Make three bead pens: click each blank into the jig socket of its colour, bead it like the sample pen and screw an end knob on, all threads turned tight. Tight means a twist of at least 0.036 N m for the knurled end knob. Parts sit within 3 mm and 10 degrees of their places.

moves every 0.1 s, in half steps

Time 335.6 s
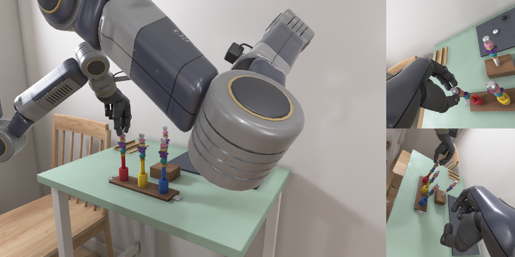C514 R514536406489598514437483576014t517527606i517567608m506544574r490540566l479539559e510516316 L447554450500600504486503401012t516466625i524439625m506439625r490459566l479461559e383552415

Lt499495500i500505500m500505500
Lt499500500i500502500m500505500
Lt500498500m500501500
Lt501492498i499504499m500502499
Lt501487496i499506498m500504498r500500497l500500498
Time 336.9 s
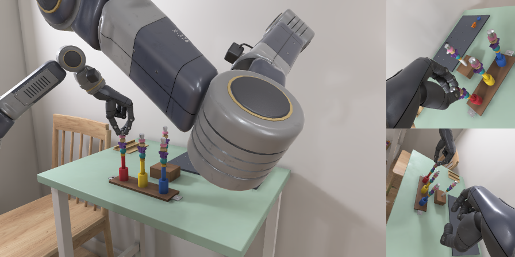C514 R514536406489598514437483576014t517527606i517567608m506544574r490540566l479539559e510516316 L447554450502600501415502447003t520462624i524441626m505446624r490460559l479460553e371554411

L498498501499586498500t493487495m501502499r500499498
L498498501501554498500t492487495l500499499
L498496499501520498500
L497496497500504500500t490487495r499499499l500499499
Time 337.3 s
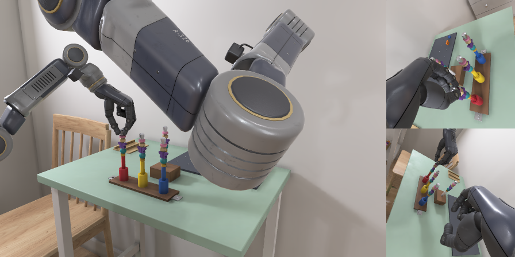C514 R514536407489598513437483576014t517527606i517567608m506544574r490540566l479539559e510516316 L447554451504600500400504493002t521461624i525441626m506447624r490459557l478459552e375554414

hold
L499498498t489488495i497512496m500501500r500498499
L499498498500508500500
L499498498500546500500
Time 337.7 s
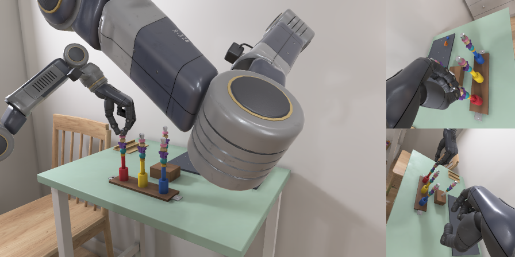C514 R514536406489598514437483576014t517527606i517567608m506544574r490540566l479539559e510516316 L447554450503600500400503499002t521461624i525442626m505448624r490457556l478458551e375553415

L498498501500582500500
L498498501500562500500
L498498499499524498500
Lt490488495i497510496m501499500
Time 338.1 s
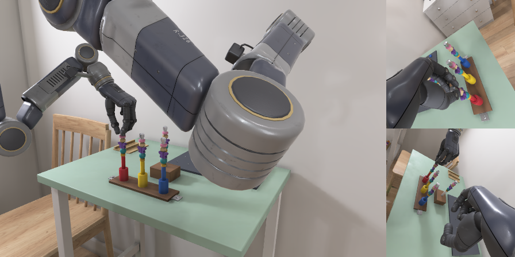C514 R514536407489598513437483576014t517527606i517567608m506544574r490540566l479539559e510516316 L447554451504600498406504535001t521461624i525442626m505448624r490457556l478458551e381552421

L497498497500500500500t490487495i497511496
L498498499
Lt493491497i498508497
L498498499500504500500t498498499i500503499
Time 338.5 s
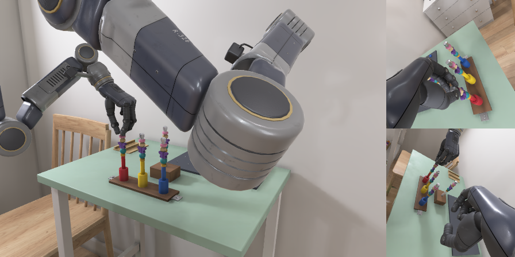C514 R514536406489598513437483576014t517527606i517567608m506544574r490540566l479539559e510516316 L447554451503600498406504535002t521461624i524441626m506447624r490457556l478458551e381552422

L498498499500496500500t500501500i500499500m500499500
L497498497500460500500t499502500i500498500m500497500
L497500495500424500500t499503500i499497500m500496501
L497500495500406500500t499504500i499496500m500494501
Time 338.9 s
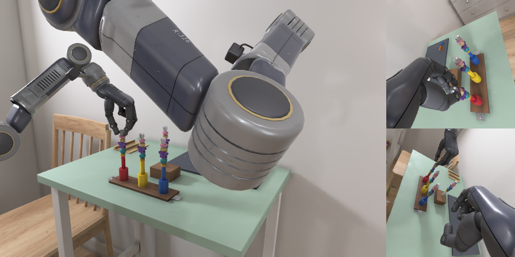C514 R514536406489598513437483576014t517527606i517567608m506544574r490540566l479539559e510516316 L447554451503600499400503498009t521465624i524438626m506445624r490457556l478458551e377553417

L497498495500402500500t496506500i499497499m500491501r500501502l500501501
L499498496502402499500t496504500i500499499m500491501r500502506l501502505
L499498498502402499500t496502500m501493501r500502504l500501504
L500498500502404499500i500501500m501498500r500502506l500501503
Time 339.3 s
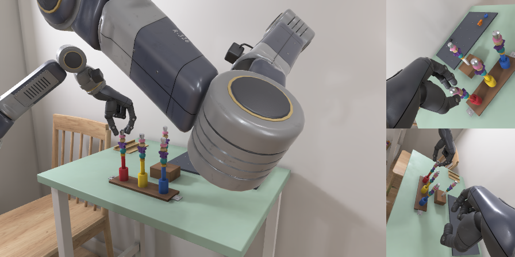C514 R514536406489598514437483576014t517527606i517567608m506544574r490540566l479539559e510516316 L447554450502600501426503432019t517469624i524436625m506435625r490459561l478460555e371554411

L498498501502404499500t498500500m500501500r500501505l501502503
L498498501500402500500t499500500m500502500
L499498498500412500500l501501502
L499498498502448501500r500500501
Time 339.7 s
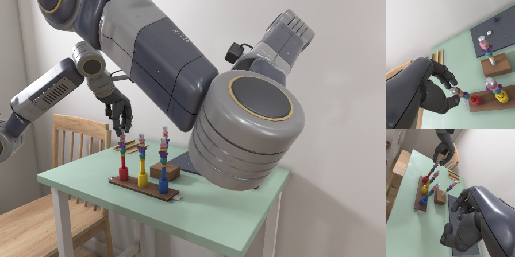C514 R514536406489598513437483576014t517527606i517567608m506544574r490540566l479539559e510516316 L448554450501600503483503402018t515469624i524437625m506436625r490460565l479462558e380553415

L498498499502482501500l500499501
hold
Ll500499501
hold
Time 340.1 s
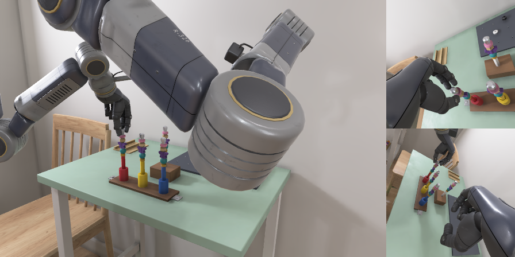C514 R514536406489598514437483576014t517527606i517567608m506544574r490540566l479539559e510516316 L447554450500600504486504401018t515469624i524437625m506436625r490460566l479461559e382552415

Lt500499500i500501500m500501500l500500501
Lt500495500i500505500m500505500
hold
Lt499495500i500505500m500505500
Lt499495500i500505500m500505500
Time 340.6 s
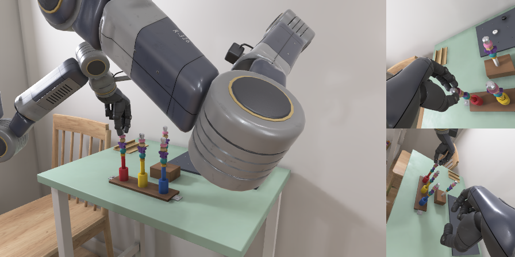C514 R514536406489598514437483576014t517527606i517567608m506544574r490540566l479539559e510516316 L448554450500600503486503401009t515466625i524441626m506441625r490460566l479461560e383552415

Lt500500499i500501500m500505500
Lt500495498i499502499m500502499
Lt501489496i499505498m499503497r500499498l500500498
Lt501488496i499505498r500500497l501500497
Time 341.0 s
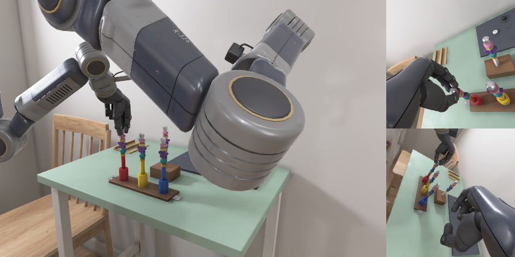C514 R514536406489598514437483576014t517527606i517567608m506544574r490540566l479539559e510516316 L448554450500600503486503401007t515464624i524442626m506443625r490459565l479461559e382552415

L496500499500524500500t501489497m500504498
L496500501498560501500r500500497l501499497
L496500501498582501500i498506498
L496500501499590498500t499489497r499500497l500500498
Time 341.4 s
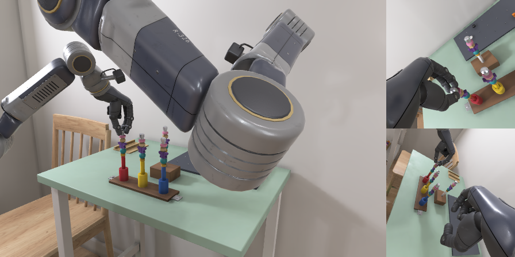C514 R514536406489598514437483576014t517527606i517567608m506544574r490540566l479539559e510516316 L447554450501600502443502418005t518464624i524441626m506445624r491459561l479460555e375554414

L496500501501590498500t497488496i498508497r499500497l500500498
L496500501501590498500t496487496i499509497m500502499l500500498
L498500501499590498500t494488495i499510496r500499497l500499498
L498498501499592498500t492488495i498511496l500499498
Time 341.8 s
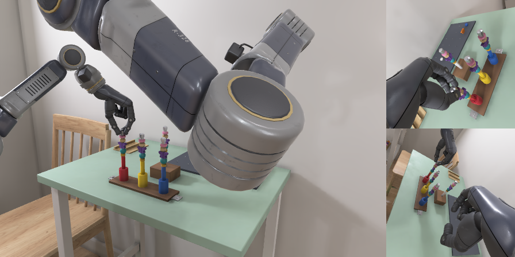C514 R514536406489598514437483576014t517527606i517567608m506544574r490540566l479539559e510516316 L447554450503600500404503471002t521462624i524441626m506447623r490459558l479460553e371554412

L498498501501570498500
L499498498501532498500
Lt490489496m500497501r500499499l500499499
hold
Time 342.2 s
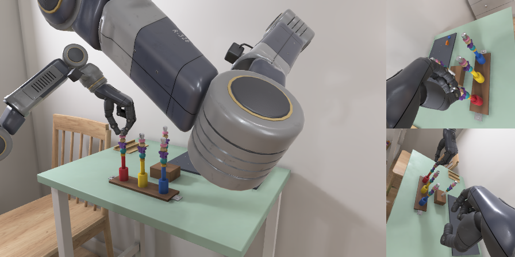C514 R514536406489598514437483576014t517527606i517567608m506544574r490540566l479539559e510516316 L447554450504600500400504493002t521461624i524441626m505448623r490458556l478459551e374554415

hold
L499498498500530500500t489490496r500498499
L500498500501574502500e550490540
L498498501500574500500
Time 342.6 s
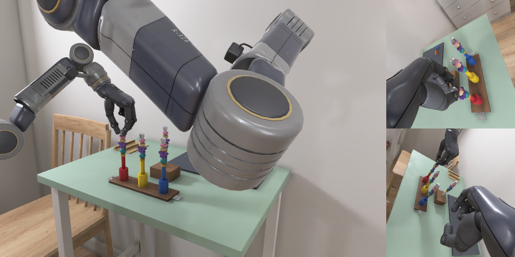C514 R514536406489598514437483576014t517527606i517567608m506544574r490540566l479539559e510516316 L447554451503600499403503525003t515462624i524440626m505448623r490457555l478458551e379553418

L499498498499540498500
L497498497
Lt504494499i499510497m501498502
Lt506493498m501500501
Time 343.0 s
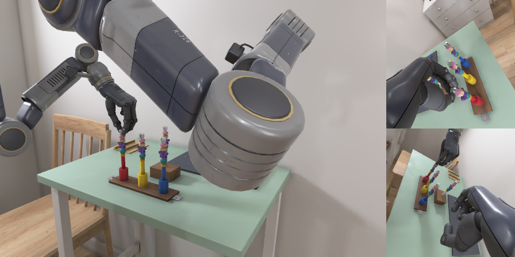C514 R514536406489598514437483576014t517527606i517567608m506544574r490540566l479539559e510516316 L447554451504600499406504535003t508461623i524442626m506445625r490457555l478458551e382552421

L496498499498490501500t507488496i498512496m500503499
L496498499498476501500t508485495i497512495m500504498
L495498497501474502500i497513495
L495496495t509485495i497514495m500503499
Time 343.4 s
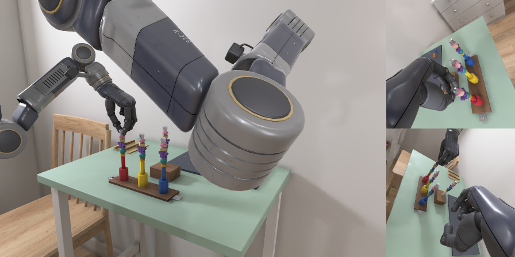C514 R514536406489598513437483576014t517527606i517567608m506544574r490540566l479539559e510516316 L447554451503600499402503521001t509460623i525442626m506446624r490457555l478458551e380552419

L497494497
L497492497t510485495i496514494
hold
Lt511485495i496515494
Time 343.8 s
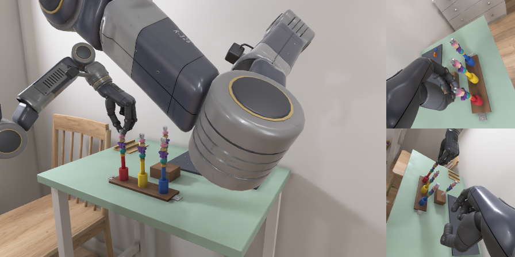C514 R514536406489598513437483576014t517527606i517567608m506544574r490540566l479539559e510516316 L447554451503600499402503521001t509460623i525442626m506447624r490457555l478458551e380552419

hold
L495492497t512485495
hold
L497492497t506493498i498507497m500501499
Lt499500500i499500500m500499500
Lt500502500i500499500m500498500
Lt500503500i500498500m500497500
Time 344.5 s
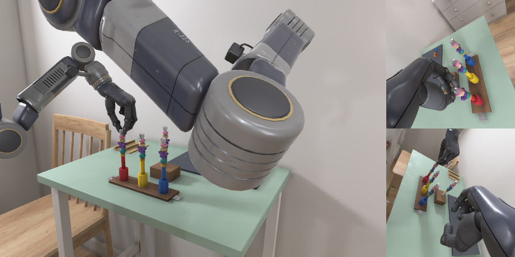C514 R514536406489598513437483576014t517527606i517567608m506544574r490540566l479539559e510516316 L447554451503600499402503521003t509461623i525440626m506445625r490457555l478458551e380552419

Lt501504500i500497500m500496500
Lt503509500i499492499m500491500r500502502l500501502
Lt504512500i499491499m500486500r500501504l500501503
Lt504509500r500502507l501503504
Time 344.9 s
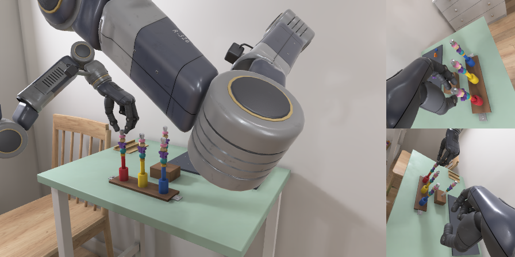C514 R514536406489598514437483576014t517527606i517567608m506544574r490540566l479539559e510516316 L447553450503600499402503521021t511470623i524433625m506435625r490458558l478459552e380552419

Lt503505501i500497500m500495501l501501505
Lm500500501r500500504
L494484500500498500500r500500502l500500503
L487458497500494500500t501500500i500501500r500500502
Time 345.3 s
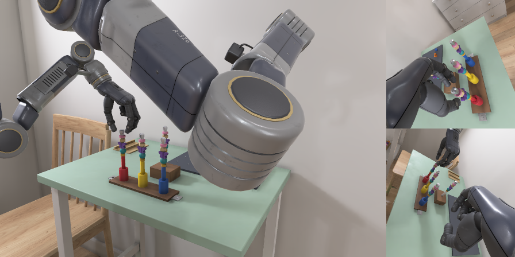C514 R514536406489598514437483576014t517527606i517567608m506544574r490540566l479539559e510516316 L447552450503600499402503521030t514476624i524430625m506430626r490459564l479461558e381552420

L464444495500480500500l500500502
L431442491501462502500r500501501
L427454489499458502500r500501501
L446472492499468502500
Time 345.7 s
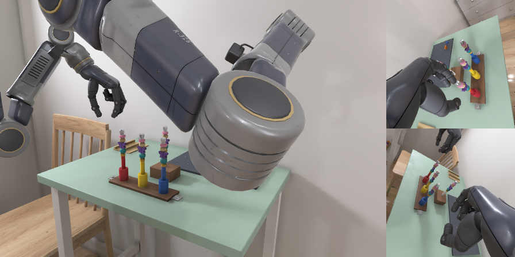C514 R514536406489598514437483576014t517527606i517567608m506544574r490540566l479539559e510516316 L436540449503600500400503498030t515475624i524431625m506430626r490460565l478461559e381552420

L464484495499478502500e486500504
L470486498501482502500e476500517
L468486496501482502500e464500526
L467486494501482502500e455498535
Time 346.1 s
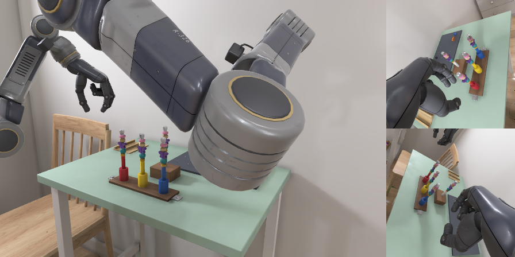C514 R514536406489598514437483576014t517527606i517567608m506544574r490540566l479539559e510516316 L429537448501600500402501483030t515475624i524431625m506430626r490460566l478461559e375553422

L464488495499482502500e450494536
L457490493499480502500e446494529
L452492492500480500500e441492520
L467496494500486500500e459494515
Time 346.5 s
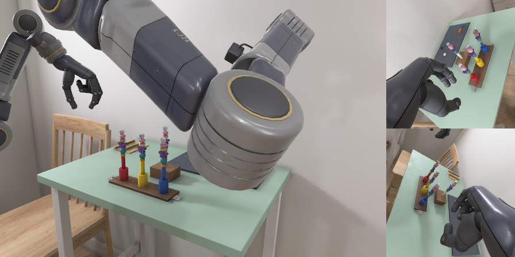C514 R514536406489598514437483576014t517527606i517567608m506544574r490540566l479539559e510516316 L421535447501600500405501468030t515475624i524431625m506430626r490460566l478461559e363551428

L485498498e484496510
Le497498505
hold
hold
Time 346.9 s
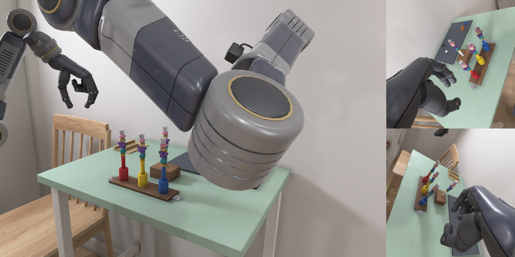C514 R514536406489598513437483576014t517527606i517567608m506544574r490540566l479539559e510516316 L419534447500600500406500466030t515475624i524431625m506430626r490460566l478461559e361551429

hold
hold
hold
hold
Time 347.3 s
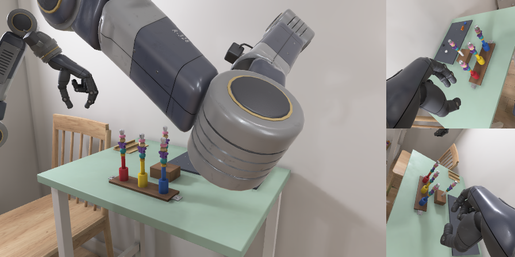C514 R514536406489598514437483576014t517527606i517567608m506544574r490540566l479539559e510516316 L419534447500600500406500466030t515475624i524431625m506430626r490460566l478461559e361551429

hold
hold
hold
hold
